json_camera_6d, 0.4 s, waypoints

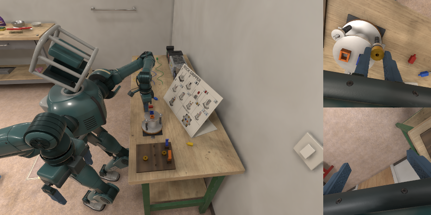R -244 205 496, -3 75 66, 29 -62 73, 110. L -93 3 1025, -3 75 66, -27 -65 72, 25. Base. Camera 820, 3 -75 -66
{"right": {"position": [-0.244, 0.205, 0.496], "rotation": [-0.957, -0.210, 0.198, 0.288, -0.625, 0.726], "gripper": 0.110}, "left": {"position": [-0.093, 0.003, 1.025], "rotation": [-0.963, 0.153, -0.221, -0.266, -0.646, 0.716], "gripper": 0.025}, "base": [0.000, 0.000, 0.000]}

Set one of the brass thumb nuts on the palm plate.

{"right": {"position": [-0.244, 0.205, 0.495], "rotation": [-0.957, -0.210, 0.198, 0.287, -0.625, 0.726], "gripper": 0.110}, "left": {"position": [-0.094, 0.004, 1.025], "rotation": [-0.750, -0.458, 0.478, 0.661, -0.483, 0.574], "gripper": 0.014}, "base": [0.000, 0.000, 0.000]}
